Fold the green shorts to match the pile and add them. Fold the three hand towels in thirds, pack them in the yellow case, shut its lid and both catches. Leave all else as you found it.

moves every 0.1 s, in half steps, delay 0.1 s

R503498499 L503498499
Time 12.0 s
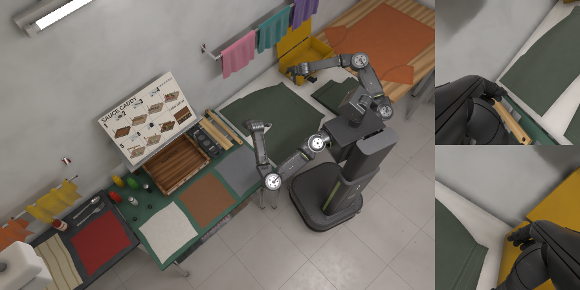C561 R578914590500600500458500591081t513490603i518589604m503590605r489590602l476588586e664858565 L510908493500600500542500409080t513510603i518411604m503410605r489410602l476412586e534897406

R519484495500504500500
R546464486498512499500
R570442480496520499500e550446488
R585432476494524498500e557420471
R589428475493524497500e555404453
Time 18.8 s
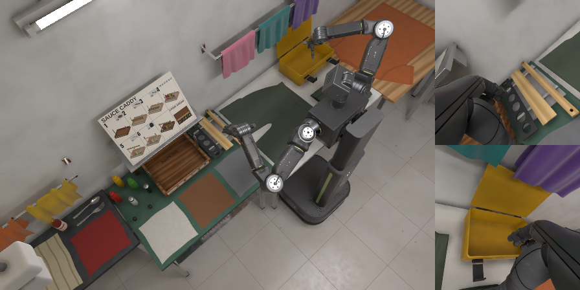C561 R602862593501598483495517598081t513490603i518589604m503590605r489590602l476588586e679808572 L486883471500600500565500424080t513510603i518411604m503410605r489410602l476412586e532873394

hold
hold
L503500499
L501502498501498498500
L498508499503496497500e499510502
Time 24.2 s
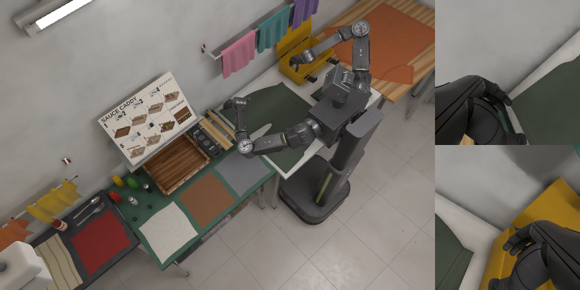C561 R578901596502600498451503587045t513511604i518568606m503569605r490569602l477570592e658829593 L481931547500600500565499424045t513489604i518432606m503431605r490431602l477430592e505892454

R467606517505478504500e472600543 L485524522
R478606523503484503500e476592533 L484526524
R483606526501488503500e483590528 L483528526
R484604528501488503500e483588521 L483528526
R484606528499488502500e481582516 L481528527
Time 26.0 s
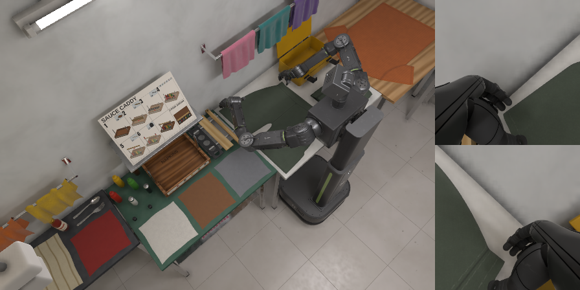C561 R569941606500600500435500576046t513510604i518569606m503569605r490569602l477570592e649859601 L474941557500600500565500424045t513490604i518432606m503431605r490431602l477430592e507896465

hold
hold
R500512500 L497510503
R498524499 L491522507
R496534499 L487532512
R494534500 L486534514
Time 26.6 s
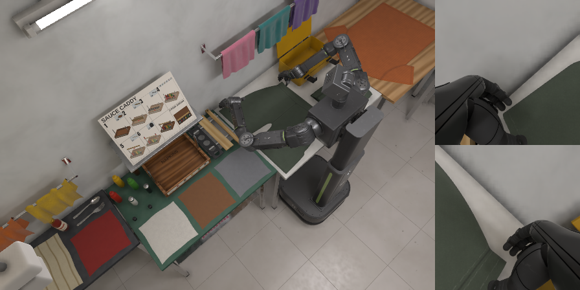C561 R568944605500600500435500576046t513510604i518569606m503569605r490569602l477570592e647861601 L472944557500600499565500424045t513490604i518432606m503431605r490431602l477430592e508897467

R496532499 L490532509
R498526499 L496528505
R501524498 L500524500
R503520499 L503520499
R503516499 L503514499
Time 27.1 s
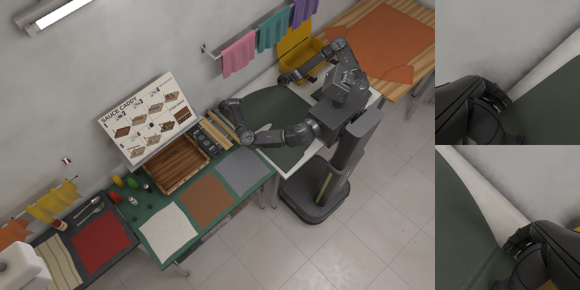C561 R568950606500600500435500576046t513510604i518569606m503569605r490569602l477570592e646864601 L471949559500600500565500424045t513490604i518432606m503431605r490431602l477430592e509899470

R503508499
hold
hold
R501502498 L503502499
R501504498 L503504499
hold
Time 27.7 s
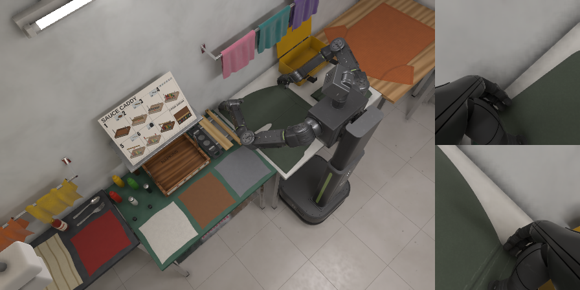C561 R568952606500600500435500576046t513510604i518569606m503569605r490569602l477570592e645866601 L471952559500600500565500424045t513490604i518432606m503431605r490431602l477430592e510900470

hold
hold
L501498498
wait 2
R503502499 L501500498
R503504499 L503504499
hold
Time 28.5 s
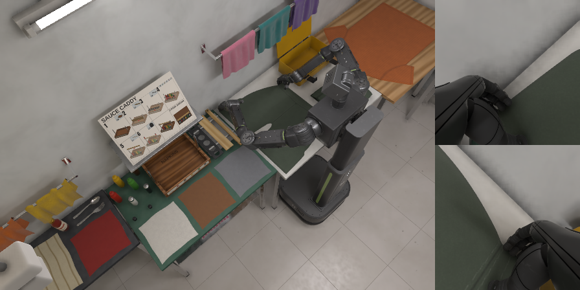C561 R568952605500600500435500576046t513510604i518569606m503569605r490569602l477570592e645866601 L471952559500600500565500424045t513490604i518432606m503431605r490431602l477430592e510900470

hold
hold
hold
R501504498 L501502498
R501506498 L501504498
hold
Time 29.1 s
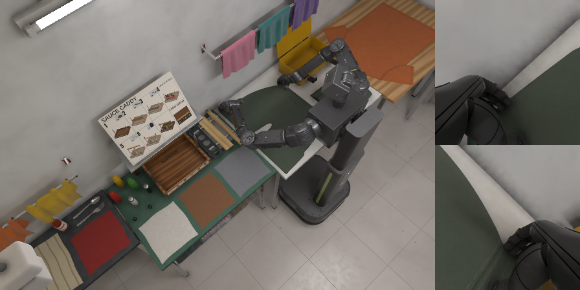C561 R568953605500600500435500576046t513510604i518568606m503569605r490569602l477570592e645867601 L471953559500600500565500424045t513490604i518432606m503431605r490431602l477430592e510900470

R503504499
hold
Lm500501500
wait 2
Rt500504500i500495500m500495500r500495500l500495500 L503500497t500496500i500505500m500505500r500505500l500505500
R503504497 Lt500495500
R504504495i500495500m500495500r500495500l500495500 L504502495i500505500m500505500r500505500l500505500
R507504494t500504500i500494500m500495500r500495500l500495500 L504502495t500496500i500506500m500505500r500505500l500505500
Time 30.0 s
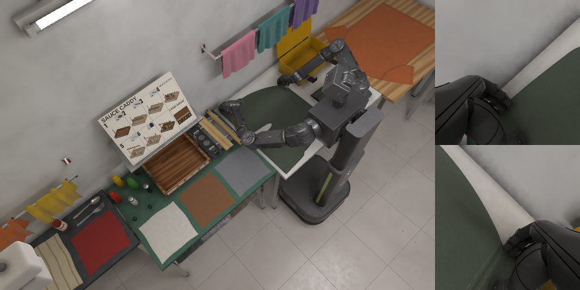C561 R568953605500600500435500576041t513511604i518565606m503565605r490565602l477566592e645867601 L471953559500600500565500424039t513487605i518435606m504435605r490435602l477434592e510901470

R507504494t500505500m500495500r500495500l500495500 L505502493t500496500i500506500m500505500r500505500l500505500
R507504494i500494500m500495500r500495500l500495500 L505502493t499496500i500506500m500505500r500505500l500505500
Rt500505500i500494500m500495500r500495500l500495500 L507502494t499495500i500506500m500505500r500505500l500505500
R506504496t500505500i500494500m500495500r500495500l500495500 Lt499495500i500506500m500505500r500505500l500505500
R506506496t500505500i500493500m500495500r500495500l500495500 L506502496t499495500i500507500m500505500r500505500l500505500
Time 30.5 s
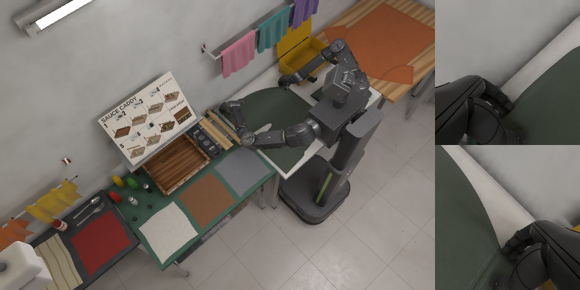C561 R568953604500600500435500576031t512516605i518559606m503559605r490558602l477559592e645867601 L472953558500600500565500424028t513483605i518442606m504442605r490442602l477441592e510901469

R506506496t500505500i500493499m500495500r500495500l500495500 L504502495t500494500i500507500m500505500r500505500l500505500
R506506496t500506500i500492499m500495500r500494500l500495500 L505502493t500494499i500507499m500505500r500505500l500505500
R506506496t500506499i500493499m500495500r500494500l500495500 Lt499493499i500508499m500505500r500505500l500505500
R506506496t501507500m500495500r500494500l500495500 L504502495i500507499m500505500r500505500l500505500
R506506496i500495500m500496500r500494500l500495500 L504502495t499495500i500506500m500505500r500505500l500505500
